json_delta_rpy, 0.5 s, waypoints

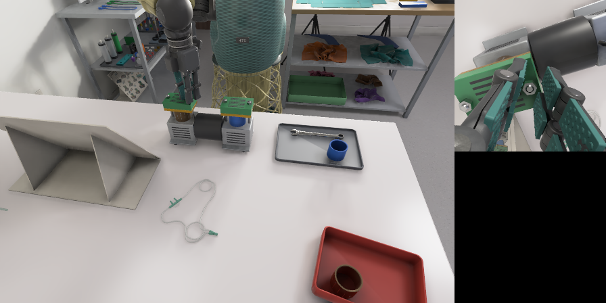R 746 -112 176, 0 0 -100, 63 78 0, 20. Base. Camera 1402 114 603, -69 -13 -71, -13 99 -5

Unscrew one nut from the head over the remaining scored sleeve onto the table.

{"arm": {"position": {"x": 0.4, "y": 0.0, "z": 0.5}, "rotation": {"roll": 0.3, "pitch": -0.3, "yaw": -34.0}}, "base": {"forward": -0.2, "left": 0.0, "turn_left": 0.0}}
